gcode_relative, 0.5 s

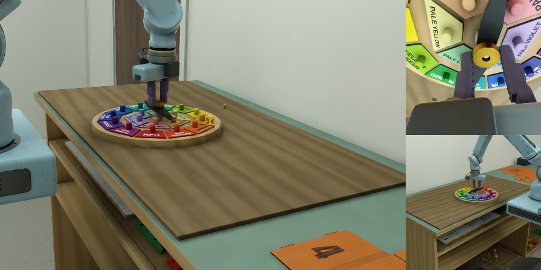R 499 147 842, 1 0 -100, -94 -33 -1, 28. Base. Camera 3 -894 1126, 48 82 -31, 87 -50 4

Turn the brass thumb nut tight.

G91 G1 X-5.4 Y-14.4 Z-0.1 A0.2 B0.4 C-62.6 S0.2
